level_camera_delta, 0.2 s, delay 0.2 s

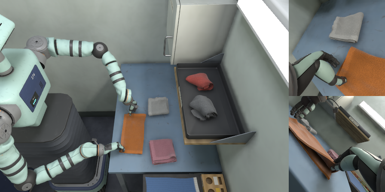R -151 1042 464, 58 81 10, 79 -59 14, 0, tips 13 34 106, 18 43 106, 3 40 106. L -103 1030 712, -12 94 -32, -38 -34 -86, 40, tips 12 -13 105, 18 -65 105, 4 -66 105. Base. Camera 1072, -2 77 63, 100 2 0

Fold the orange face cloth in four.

R500500500t503533484i497479489m501489494 L502499522511500497499t500500500i500500500m499500500 B500500500
